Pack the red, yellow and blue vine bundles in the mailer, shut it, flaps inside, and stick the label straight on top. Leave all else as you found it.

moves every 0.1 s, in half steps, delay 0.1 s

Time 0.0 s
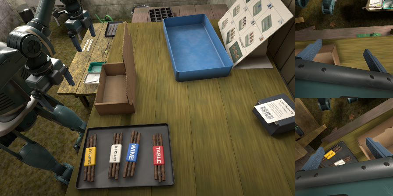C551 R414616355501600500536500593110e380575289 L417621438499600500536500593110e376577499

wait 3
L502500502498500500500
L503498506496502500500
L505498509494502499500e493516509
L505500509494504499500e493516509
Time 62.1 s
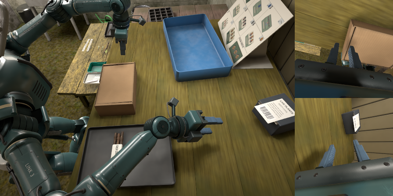C551 R544634329588542522541409510048e443606264 L460628426486599500500500400026e397585450

hold
hold
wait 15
R514500505
R533502511500500498500
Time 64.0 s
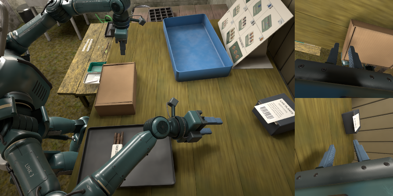C551 R544634329588542522541409510048e443606264 L460628426486599500500500400026e397585450

R560502520
R580504526500500496500
R592502529501500494500
R596502529501498494500e554482583
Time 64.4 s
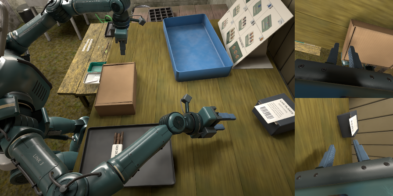C551 R558634333589540522539409510048e450603272 L460628426486599500500500400026e397585450

R596502529e551484593
R590500529502500496500e549498597
R568502522502500496500e535510578
R545500514500500496500e523514554
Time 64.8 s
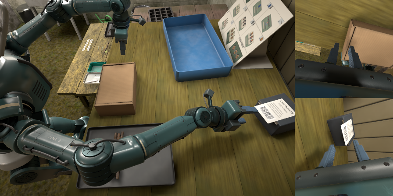C551 R577635339589538523537407509048e461600291 L460628426486599500500500400026e397585450

R524498506
hold
hold
hold
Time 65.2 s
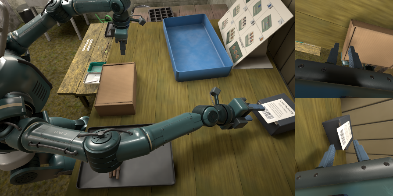C551 R581635340590537523536407509048e464602298 L460628426486599500500500400026e397585450

R510506503500500498500
R522510506e512522527
R533514509502500498500
R541512508502500496500
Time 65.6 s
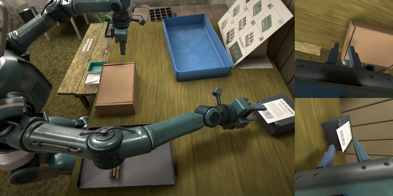C551 R584636341590536524535407509048e465604301 L460628426486599500500500400026e397585450

R541502512500500496500
R531506509498500498460
R514508503498500500460
R502506498500500500460
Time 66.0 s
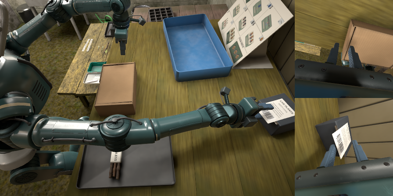C551 R591638343591535524534406509039e468613315 L460628426486599500500500400026e397585450

R500496498500500500465
R500496500
R500498502
hold
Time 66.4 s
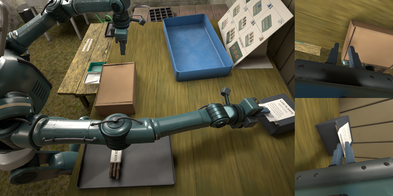C551 R591638343591535524534406509003e468614317 L460628426486599500500500400026e397585450

hold
hold
R500480498
R496458498
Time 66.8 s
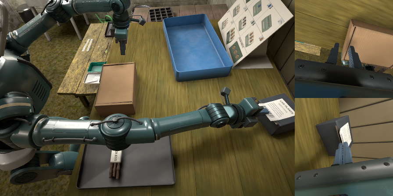C551 R591638343590535524534406509000e468613316 L460628426486599500500500400026e397585450

R488430499
R480414502500502500500
R465430511500502502500
R448460515500502504500e479428444
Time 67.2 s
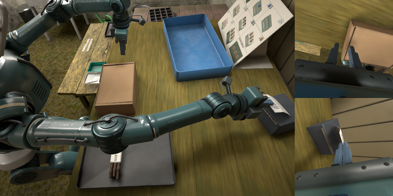C551 R588623343591535523534406509000e467604310 L460628426486599500500500400026e397585450

R432482520499504508500e474446437
R413494528499504510500e475478429
R398496537499506508500e476494431
R392496538499506508500e477494444
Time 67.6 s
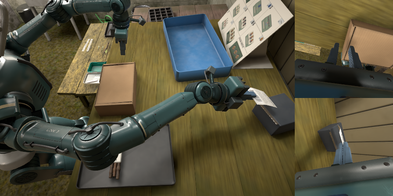C551 R573619348590540520539408509000e462593297 L460628426486599500500500400026e397585450

R390494540501506508500e480490458
R390498540499506510500e483488470
R392500540499506510500e488490481
R392500540499504510500e491486491
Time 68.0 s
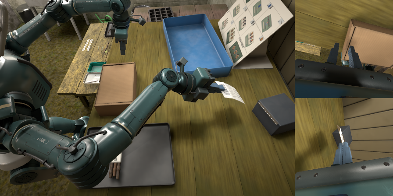C551 R550618356588544516544410507000e457592287 L460628426486599500500500400026e397585450

R390498540499504510500
R390500540499506510500
R390500540499506510500
R390500540497506510500
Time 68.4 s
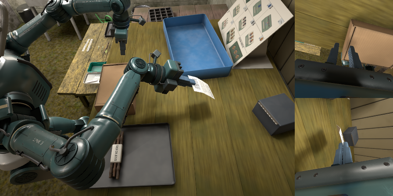C551 R524617365586550512549413505000e456588287 L460628426486599500500500400026e397585450

R390498540497506510500e503468532
R390498540499506510500e502462540
R390498540499506512500
R388498542499506512500
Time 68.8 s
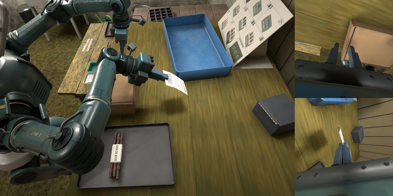C551 R504617372584554509554416504000e456583292 L460628426486599500500500400026e397585450

R388500542497506510500e498452566
R390500540497506510500e491446571
R390498540497506510500
R388498540499506510500
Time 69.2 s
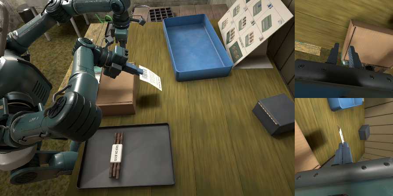C551 R481616380580559505559420502000e456573304 L460628426486599500500500400026e397585450

R390500540499506510500
R390500538499504510500e464446585
R400500535497504510500e451440576
R423498527497504508500e455452556
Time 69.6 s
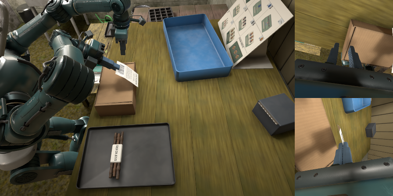C551 R458616388577564502564423501000e452564322 L460628426486599500500500400026e397585450

R452500518e473476536
R479500508
hold
hold
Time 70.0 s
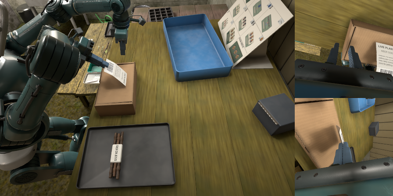C551 R450616392575566500566425500000e445557330 L460628426486599500500500400026e397585450

R500516500502500502500 L503502484
R496532500 L505506464
R486548499 L510510441
R478556500500500498500 L513512425
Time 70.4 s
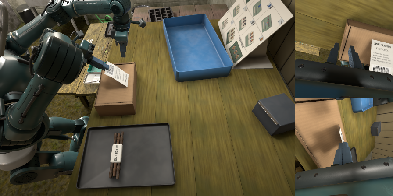C551 R449620392574567500567426500000e446558331 L461628421486599500500500400026e398585448

R476560500500500496500 L514514417
R478556498501500494500 L514514415e520506436
R484548499 L514514415e519506429
R490536499500498496500 L512516417e517510431
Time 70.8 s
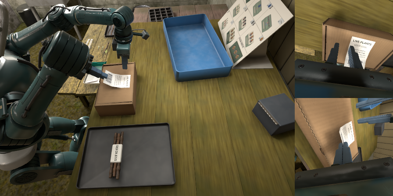C551 R444632392576564500564424500000e446561341 L464631404486599500500500400026e403587436

R494520499 L504534434
L496548459
L496546482
L499532494
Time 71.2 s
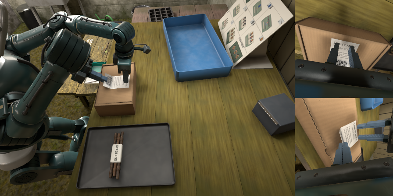C551 R443636391578563501563422500000e446563345 L464639392486599500500500400026e406590427

L500516500
hold
hold
R498502500500498502516 L500510500500498502500
R494500499 L500508500500496502500
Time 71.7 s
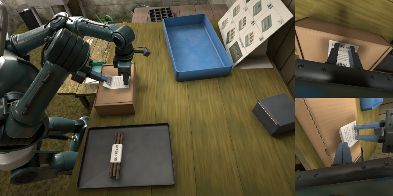C551 R443636391578563501563422500000e446563345 L464640391487599500500500400026e406592428

R482498500499498506500
R466496499499498512500
R446494499498498518500
R436494500500498524500 L508510503
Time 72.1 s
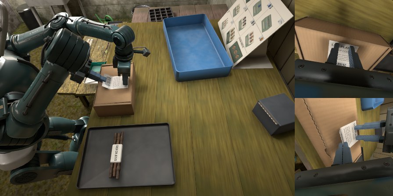C551 R441636391576564501564424500003e445563345 L463640391485599499502500400026e406591428

R438504500499498532500e505502494
R450520499498500538500
R470540499498500538500
R492554499499500536500 L500508502
